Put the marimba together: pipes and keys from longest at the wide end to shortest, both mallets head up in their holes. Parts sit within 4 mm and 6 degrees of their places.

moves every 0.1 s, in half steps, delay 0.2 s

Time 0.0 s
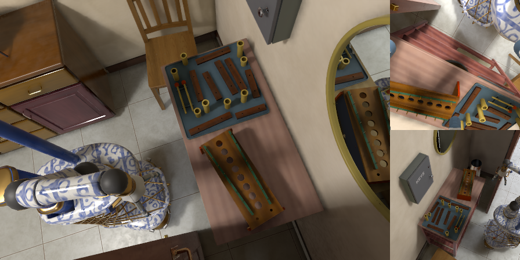C570 R426750281500600500470500595142t500418647i571541647m429541647e347704276

hold
R502498502
R513492515496502496500
R529482536493506491500e511488535
R545476562489510487500e522482560
R564476587487512483500e532480577
R582484615488510479500e545484590
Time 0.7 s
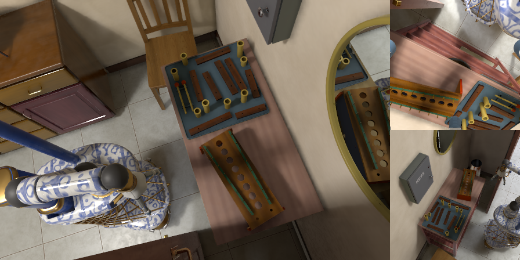C570 R429748284503600497472504596142t500418647i571541647m429541647e348703279

R596500640490510479500e561490601
R602524660494510479500
R603554670499508484500e584512603
R599582674507506488500e593526593
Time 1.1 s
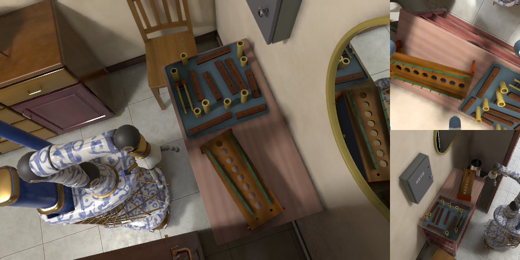C570 R449745312518597486483517597142t500418647i571541647m429541647e363699305

R589604669514508495500e598536580
R572614656520508500500e595542565
R556616635524510504500e587546549
R542606611524510506500e574546534
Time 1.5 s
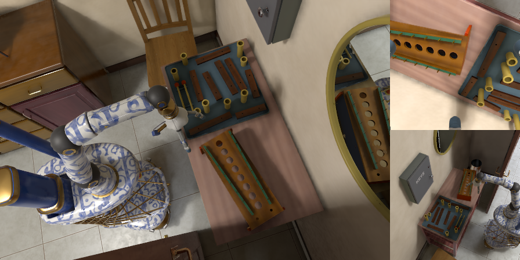C570 R467760344522597488489515598142t500418647i571541647m429541647e379705320

R528586586521510508500e558540522
R518562559518508505500e541528511
R510534533512504503500
R503512512
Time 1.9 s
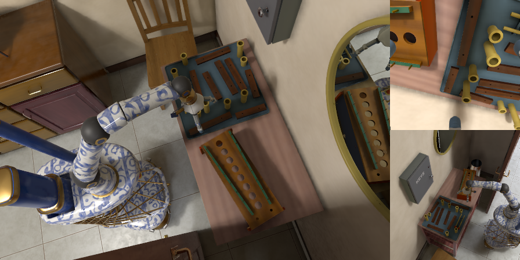C570 R477782369517599500496500600142t500418647i571541647m429541647e396715329

hold
hold
hold
hold
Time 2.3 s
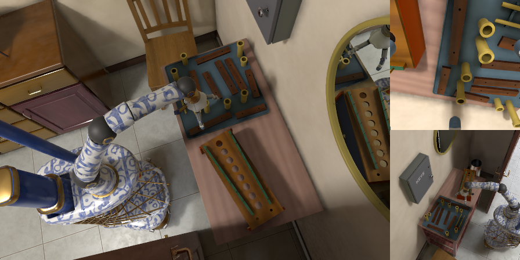C570 R478787374516599505498495600142t500418647i571541647m429541647e399717330

R500500500
Re500486500
Re502476500
Re504470502
Re504468502
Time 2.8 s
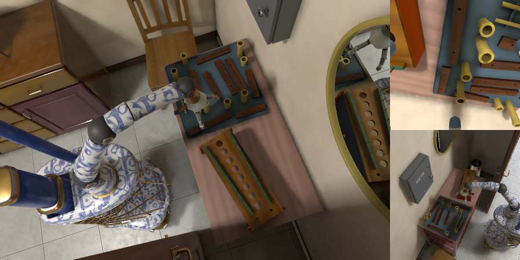C570 R478787374516599505498495600142t500418647i571541647m429541647e400714330

Re504468502
Re504472502
Re502476502
R498498500
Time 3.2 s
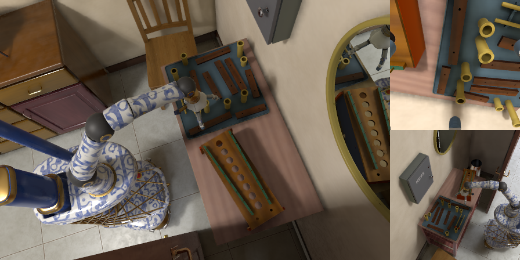C570 R478787374516599505498495600142t500418647i571541647m429541647e400709330

hold
hold
hold
hold
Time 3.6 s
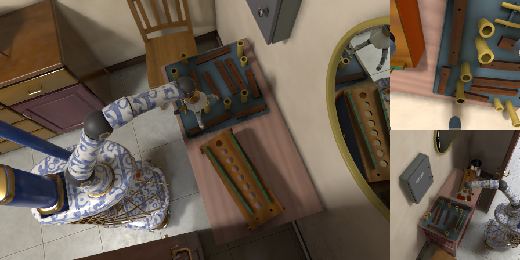C570 R478787374516599505498495600142t500418647i571541647m429541647e401706331

R506510506500502500500t500505500i496498500m504498500
R513522515t500511500i491495500m509495500
R520536526500502498500t500512500i490494500m510494500
R526546532502504496500t500510500i491495500m509495500
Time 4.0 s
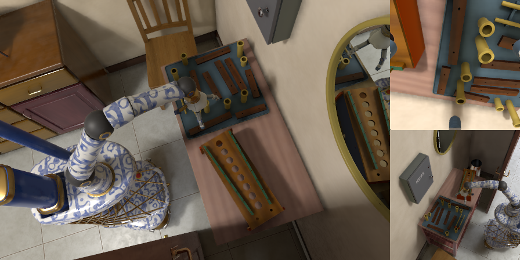C570 R479788375516599505498495600142t500421647i568540647m432540647e401707331

R529550536502506496500t500507500i491495500m509495500
R528548532t500505500i491495500m509495500
R520536526502502498500t500505500i491495500m509495500
R511522517502502498500t500506500i491495500m509495500
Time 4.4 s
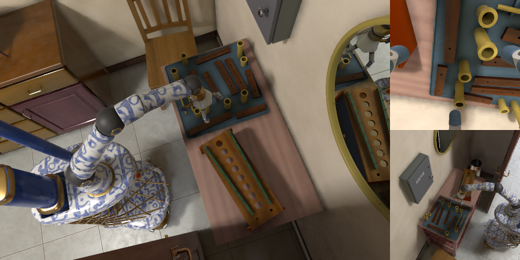C570 R485798382517598505501494600115t500434647i556533647m444533647e407714336

R505510508t500507500i491494500m509494500
R502502502t500508500i491494500m509494500
Rt500508500i490494500m510494500
Rt500508500i490494500m510494500
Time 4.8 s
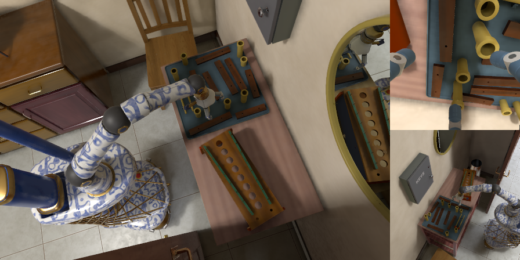C570 R487802385518598506502494600094t500441647i546526647m454526647e410719340

Rt500508500i489494500m510494500
R500500500t500508500i490494500m510494500
Rt500510500i495497500m505497500
Rt500512500i496498500m505498500 B501501500
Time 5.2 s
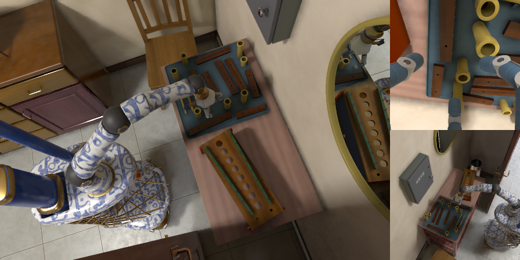C570 R487802385518598506502494600069t500451647i534519647m465519647e410719339

Ri498499499m502499499 B505506500
Rt500506498i489494497m511494497 B511514500
Rt500502500i499500500m501500500 B518522500
Rt500505499i495498499m505497499 B524530500
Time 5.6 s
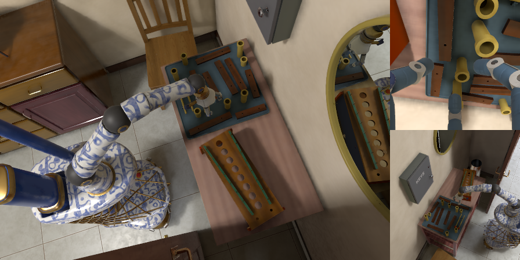C570 R488802388518598506502493600050t500464647i527516646m473516646e411719343

Rt500502500i504503501m496502501 B529537500
B534542500
B538546500
B540549500
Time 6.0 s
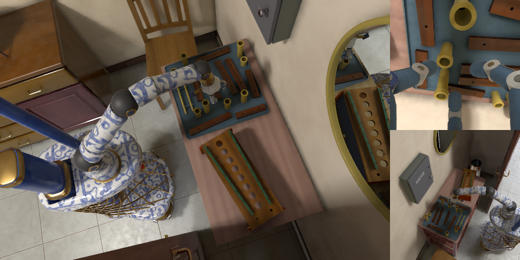C570 R494802403518598506502493600046t500467646i526515646m474515646e416719355

Ri501500500 B541552500
B542552500
B541551500
B540549500
